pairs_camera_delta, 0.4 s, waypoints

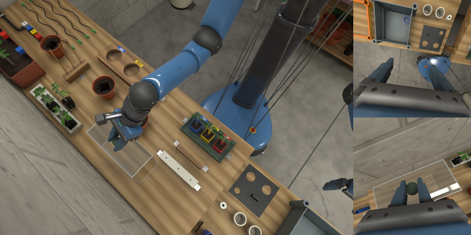R -197 82 709, -49 62 61, -58 -76 31, 29. L 537 261 712, -2 39 92, -73 -63 25, 94. Base. Camera 1790, 0 -38 -93

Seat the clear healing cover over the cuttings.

R: position x=+68 y=-40 z=-44 rotation rx=-0.1 ry=-0.2 rz=+0.0 grip=-29 | L: position x=+0 y=+0 z=+0 | base forward=+0 left=+0 turn_left=+0.0
